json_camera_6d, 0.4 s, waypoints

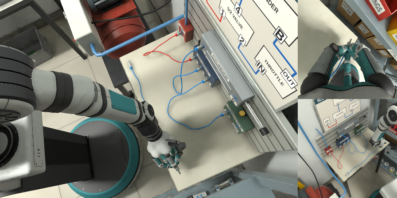R 91 238 775, 47 75 46, -88 39 26, 5, tips 0 -10 146, 10 -3 146, 6 8 145, -7 10 146, -11 -5 146. Camera 884, -16 -28 -95
{"arm": {"position": [0.091, 0.238, 0.775], "rotation": [-0.016, 0.528, -0.849, -0.884, 0.389, 0.259], "gripper": 0.005, "thumb": [0.000, -0.010, 0.146], "index": [0.010, -0.003, 0.146], "middle": [0.006, 0.008, 0.145], "ring": [-0.007, 0.010, 0.146], "little": [-0.011, -0.005, 0.146]}}

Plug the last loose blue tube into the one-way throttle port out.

{"arm": {"position": [0.111, 0.224, 0.771], "rotation": [0.089, 0.493, -0.865, -0.823, 0.526, 0.215], "gripper": 0.000, "thumb": [0.000, -0.006, 0.144], "index": [0.004, -0.002, 0.143], "middle": [0.002, 0.003, 0.142], "ring": [-0.003, 0.003, 0.142], "little": [-0.005, -0.001, 0.142]}}
